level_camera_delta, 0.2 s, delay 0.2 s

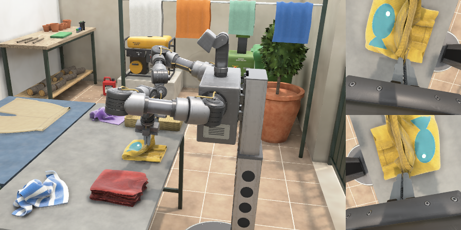R -90 808 1819, -13 96 -24, -98 -8 20, 2. L -117 811 1668, -4 96 27, 98 9 -15, 4. Base. Camera 923, 1 37 93, 100 -1 0

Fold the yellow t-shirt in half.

R541560496499499495499 L541560496499501496499 B500500500
